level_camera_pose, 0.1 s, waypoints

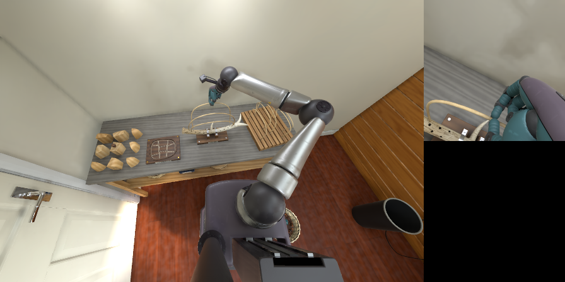R -9 591 581, -23 94 -25, -16 22 96, 0, tips 17 37 106, 19 52 108, 7 45 62, -10 43 56, -22 41 51. Base. Head 0 60. Camera 865, 0 87 50, 100 0 0
R498648395477594475484522596000t500500500i500500500m500500500r500500500l500500500 B500500500 E500500

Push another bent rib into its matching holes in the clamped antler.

Rt500504498i500496497m500499501l501500501 B501500500 E499497
